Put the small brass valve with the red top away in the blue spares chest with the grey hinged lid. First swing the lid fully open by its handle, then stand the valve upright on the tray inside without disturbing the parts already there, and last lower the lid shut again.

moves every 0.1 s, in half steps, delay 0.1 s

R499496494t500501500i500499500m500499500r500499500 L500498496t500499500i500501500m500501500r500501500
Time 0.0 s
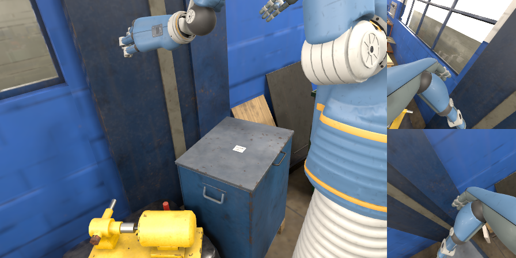C530 R600546628421556475488525596153t526483696i537667699m507668700r478668694e747487548 L460545498487543589599509510154t526517696i537333699m507332700r478331694e562438423

R499506488502498500500t500509502i500491501m500491500r500491500 L498512496498500500500t500491502i500509501m500509500r500509500
R495526476506496499500t500511502i500487501m500488500r500488500 L496534498494502503500t500489502i500513501m500512500r500512500
R493554458510492499500t500516501i500486501m500488500r500488500 L492566503488506503500t500484501i500514501m500512500r500512500
R490578445514488498500t500512500i500488500m500488500r500488500 L487594505483508506500t500488500i500512500m500512500r500512500e441548585
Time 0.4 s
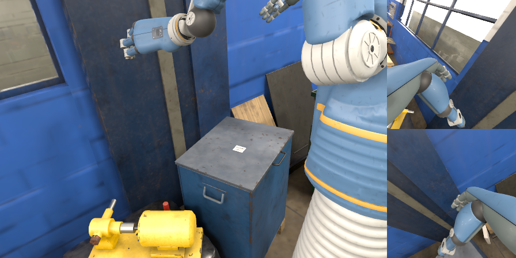C530 R599550626421557475486522596134t527495699i537654700m507656700r478657694e747487548 L459550499488546588599511508134t527505699i537346700m507344700r478343694e558440427

R489592435516484496500t500510500i500488500m500488500r500488500 L483614506479508506500t500490499i500511500m500512500r500512500e434562600
R488600431516482496500t500511500i500489500m500488500r500488500 L482624504477508507500t500489500i500511500m500512500r500512500e437572607
R490602427516480496500t500511500i500488500m500488500r500488500 L484624504477508507500t500488500i500512500m500512500r500512500e441578601
R492602426514478498500t500510500i500489500m500488500r500488500 L486624502477508507500t500488500i500511500m500512500r500512500e444584597
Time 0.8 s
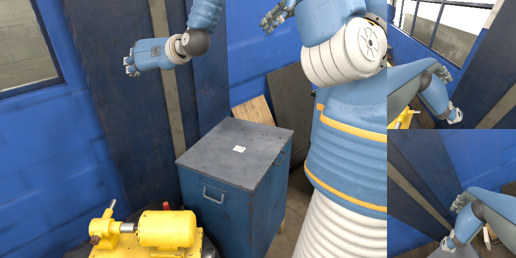C530 R597570614425561473475512596101t527511698i537637700m507640700r478640694e746485548 L456574500491558581599516500101t527489698i537363700m507360700r478360694e547451442

R492602424514478496500t500509500i500489500m500488500r500488500 L486624500477508509500t500490500i500511500m500512500r500512500e448588594
R492602424512478497500t500509500i500488500m500488500r500488500 L484624500475508509500t500490500i500512500m500512500r500512500e451592590
R490602423514478496500t500509500i500488500m500488500r500488500 L484624498475508507500t500490500i500512500m500512500r500512500e455596585
R490604423511480495500t500509500i500488500m500488500r500488500 L479624496475508507500t500491500i500505500m500505500r500505500e461598581
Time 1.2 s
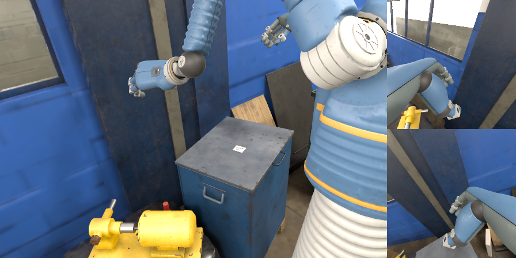C530 R597586603429563469464504593079t527520698i537624700m507626700r478626694e738483551 L454594501492567573598519492077t527478698i537376700m507374700r478373694e537465457

R489602421511480495500t500509500i500488500m500488500r500488500 L479626494475508507500t500493500i500504500m500505500r500505500e464602576
R489602421511480495500t500510500i500487500m500488500r500488500 L479626492475508509500t500498500m500503500r500503500e470606572
R491600420511480495500t500510500i500488500m500488500r500488500 L481624492475508509500t500498500e473608565
R493600420513480495500t500511500i500494500m500495500r500495500 L481622492475508509500t500494499i500505499m500502499e478608561
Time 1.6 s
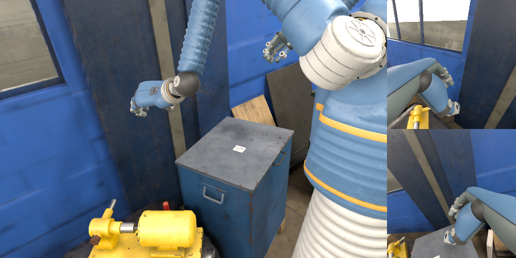C530 R596604590434567466453498588052t527532698i537608700m507611700r478611694e723481557 L450617499494577563596522483067t527472698i537379700m507379700r478378694e530483468

R495598420513480493500t500511500i500496500m500495500r500495500 L481622490475508509500t499500500i500501500m499500500e480610557
R495600418513482493500t500500499m500499500r500497500 L479624488475508509500t499500500i500499500e484612552
R493598420515482492500t500508498i500493499m500494499 L476624486475508509500t500502500e487612548
R491600420515484492500t500504500i500500499m500498500 L474624487475508509500e491614543
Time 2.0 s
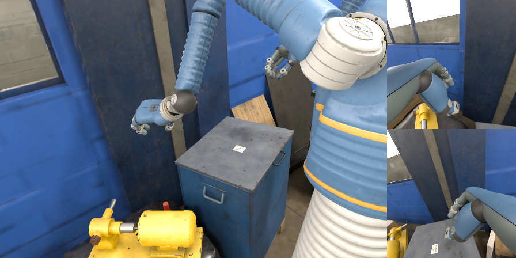C530 R595622577440572466444492582040t527539698i537604700m507607700r478606694e707486563 L447639498494585552594523474065t526471698i537380700m506379699r478379694e526501476

R489600421517484492500t500504500i500501500m500498500 L474622485475508509500m501500500e494612539
R490602423519486492500t500502501 L474622485475508509500e496614535
R490600423521488492500t500508498i500496499m500497499 L474622483473508511500
R489600421521490494500t501518495i500489497m500494498 L474622483475508511500
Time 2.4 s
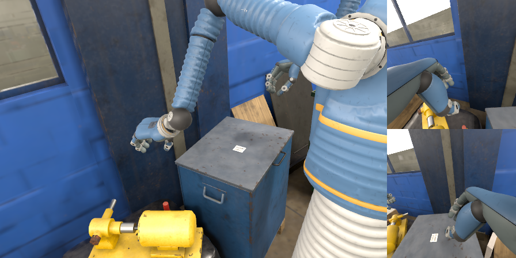C530 R594640565446579470437485576033t527545698i537604700m507604699r478606694e689495569 L442662495493592539591522465066t527471698i537380700m507379699r478379694e523520482

R489598415523490493500t499500500i500501500m500501500 L474622483475506511500
R490596411526492495500t499494502m500503501 L474622483479506510500e499620512
R490594409530494495500 L478622484481506508500
R488596411534496496500 L480624486483504508500e504622504
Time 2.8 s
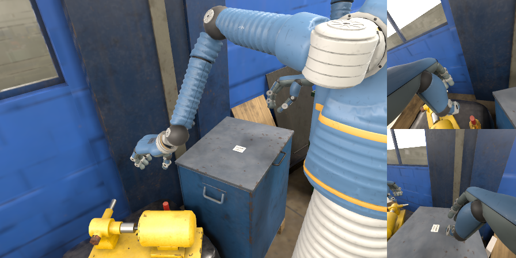C530 R592658551449584481433475570032t526546698i537604699m507605699r478606694e669513573 L438684491491596526588520457066t527471698i537380700m507379699r478379694e521539483

R482598413536496498500 L483622490485504508500e502624496
R481602416538496500500 L485624492487504507500e505624491
R481604420538496500500 L489626491489502507500e500626482
R481606422538496502500 L491626493493502507500e506626477
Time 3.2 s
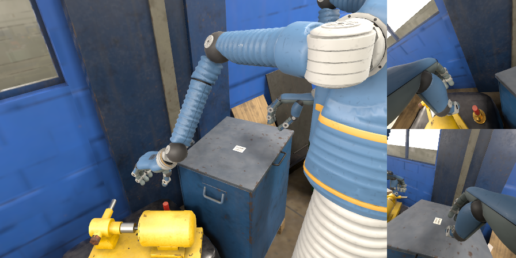C530 R589676538450587500431460561033t526545698i537604699m507605699r478606694e650541571 L434707489489598518586518453066t527471698i537380700m507379699r478379694e521559481

R484594431534496502500 L495614494
R488582443528496503500 L498596496496500504500
R493556458520498502500 L500568498
R497536474512498501500 L500542500
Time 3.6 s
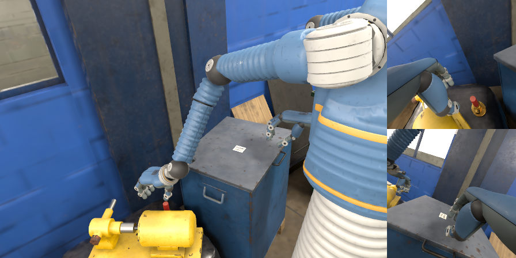C530 R586691528449584516431449551033t526545698i537605699m507605699r478606694e640568563 L434726488489598515586518452066t527471698i537380700m507379699r478379694e520576477

R500520486506498499500 L502522502
R501512492 L502512502
R501508494502498500500 L502506502
hold
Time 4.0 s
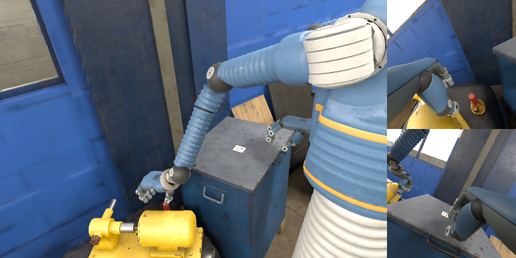C530 R586694526449584519431447549033t526545698i537605699m507605699r478606694e639572561 L433730488488598515586518452066t527471698i537380700m507379699r478379694e521580476

hold
hold
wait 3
L502494500
R504494498 L504492500
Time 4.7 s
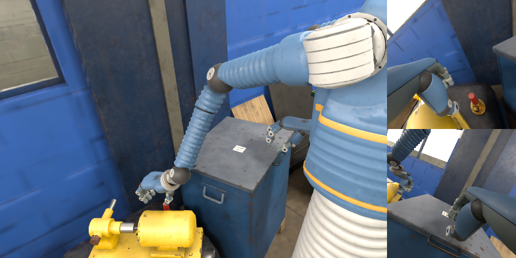C530 R586694526449584519431447549033t526545698i537605699m507605699r478606694e638573561 L433730488487598515586519452066t527471698i537380700m507379699r478379694e521580475

R506494497 L504490500
hold
hold
hold
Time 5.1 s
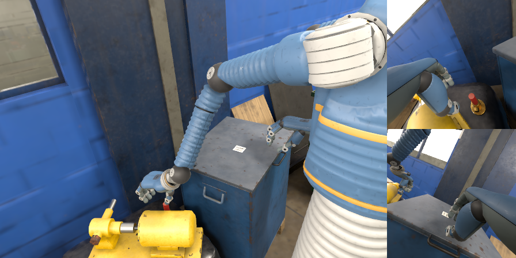C530 R586694526449584519431447549033t526545698i537605699m507605700r478606694e638572561 L434729488487598515586519452066t527471698i537380700m507379699r478379694e521579476

R510506495503498506500t500503500i500498500m500498500r500497500 L505504506t500498500i500503500m500502500r500503500
R517516490508496515500t501504500i500499500m500499500r500496500 L506512515t500496500i500505500m500505500r500505500
R526528483513494525500t502515497i500493499m500496499e536594484 L507524525i500505500r500505500
R534538480518494534500t500503499i500499500m500499500e562624479 L508532535t500496500i500504500m500505500r500504500
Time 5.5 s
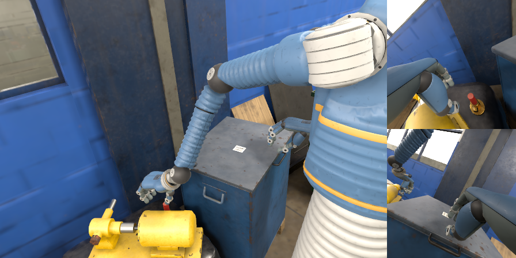C530 R588696525443579521434440545026t527551698i537602699m507603699r478602694e640580559 L434732490488598515586518452058t527468698i537384700m507383699r478383694e521581475

R540544476520494538500t501512497i500493499m500496499e582638473 L509540541500502502500t500497500
R544546475520494540500t499493502i500501501m500499501e588638462 L511544547t500501500i500501500m499500500
R541546473520494540500t500502500i500498500m500499500e590632454 L511552545t500494499i500505499m500502499
R540546476520492540500t499492502i500503501e586624444 L509556543t500498500i500501500m500501500
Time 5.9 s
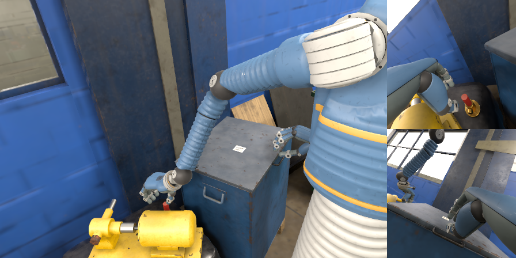C530 R593703521425561527448422534021t527553697i537599699m507601700r478602694e654604553 L435740498488598515585518451054t527466698i537387700m507385699r478385694e523589473

R540548476520492540500e598618439 L507562531t500494500i500503500m500502500
R538548476520492540500e609614432 L506562521t499501501i500498501m500500501
R536548478520494538500e616610421 L505558510
R528546483520496534500e605602410 L504550502i500498500
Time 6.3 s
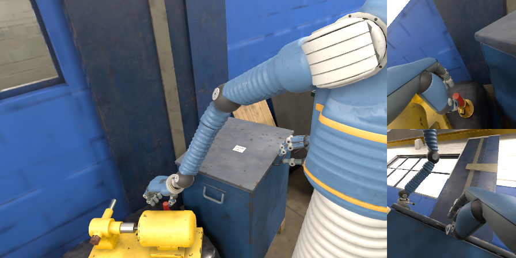C530 R598710517412536529469407521025t526550698i537601700m507601699r478602694e672625541 L436752503488598515585518451050t526463698i537387700m507386700r478385694e524600467

R506538497519504526500t500499500e571582410 L502540498t500501500
R479530512516510518500e533562418 L502532498
R460518520513514511500e509542437 L500526498
R460512522509514505500e505528453 L500522498
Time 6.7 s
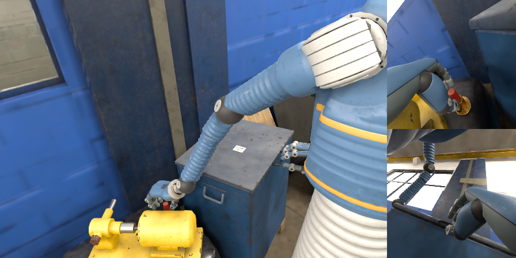C530 R596715518408518535485402511026t526549698i537601700m507601699r478602694e681638525 L436759503488598515585518451052t526464698i537387700m507386700r478385694e524608461

R473504515504512502500e504514477 L500512498
R489500507e503504494 L504504498
hold
hold
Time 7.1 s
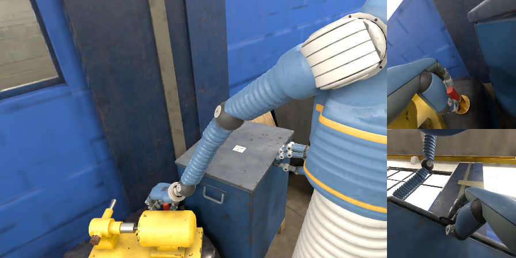C530 R593715521410516540486401510026t526549698i537601700m507601699r478602694e682641521 L436761503487598516585519451052t526464698i537386700m507386700r478385694e524610459

hold
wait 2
R500498498
R498498498 L500494496
hold
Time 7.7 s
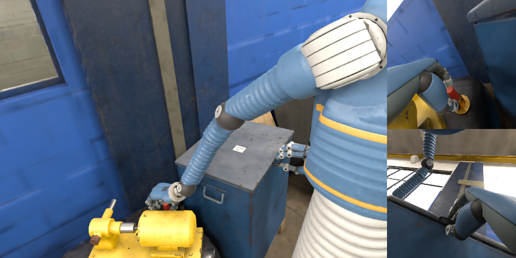C530 R593716521410517540486401510026t526549698i537601700m507601699r478602694e682640521 L436761503487598516585519451052t526464698i537386700m507386700r478385694e524610459

hold
hold
hold
R504496498t500505500i500494500m500496500r500495500 Lt500491500i500508500m500509500r500508500
R504494498e509498505 Lt500488500i500512500m500513500r500512500
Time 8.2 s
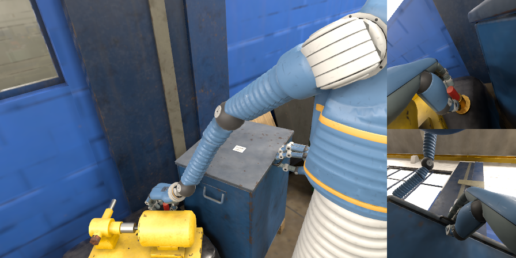C530 R592716521410517540486401510026t526549698i537601700m507601699r478602694e682640521 L435761503487598516585519451051t526464698i537387700m507387700r478385694e524610459

Ri500494499m500496500r500495500e511498505 Lt500488500i500512500m500513500r500512500
Rt500504500i500494499m500496500r500495500 Lt500489500i500512500m500513500r500512500
Rt500504500i500495500m500496500r500495500 Lt500490500i500512500m500512500r500512500
Rm500501500r500495500 Lt500502500i500500499m500506500r500506500
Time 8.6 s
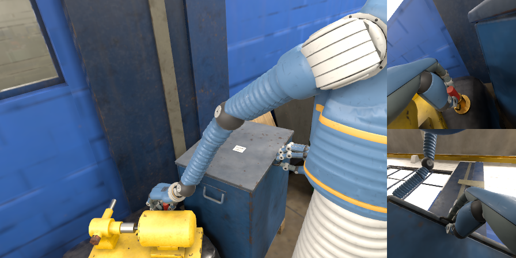C530 R592715520410517540486402510014t526555698i537593699m507597700r478595694e683640522 L436761503487598515585519451024t526451699i537400700m507403700r478401694e524610459

R502498500t500504500i500496500r500499500 Lt501493498i500506498m500502499r500507500
Rt500504500i500495500 Lt502479493i500514495m500503497
Rt500504500i500495500 L502496498t504467489i499522494m500507496
Rt500505499i500497499m500498500r500497499 Lt504464487i499524492m500508496
